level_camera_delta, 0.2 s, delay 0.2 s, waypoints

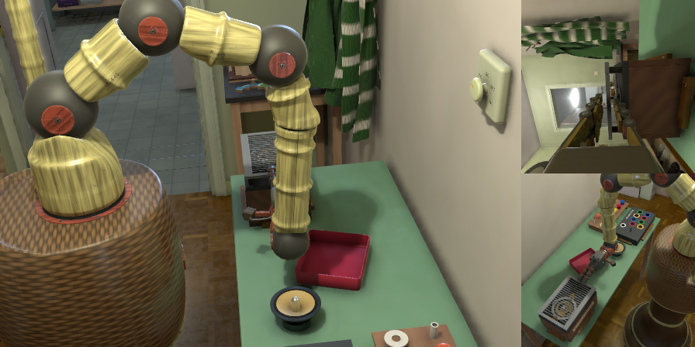R -17 804 1369, -7 0 100, -1 100 0, 22. Base. Camera 956, -4 50 86, 100 7 0

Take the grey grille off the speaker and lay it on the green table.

R499500516499500500500 B500500500
